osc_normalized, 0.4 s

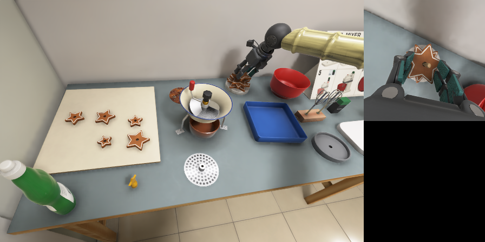R 802 -602 101, 38 -6 -92, -16 -99 0, 58. Base. Camera 314 38 555, 55 -35 -76, -45 -89 8

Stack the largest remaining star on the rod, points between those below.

[0.003, 0.004, -0.111, 0.000, 0.000, 0.000, -0.25, 0.000, 0.000, 0.000]
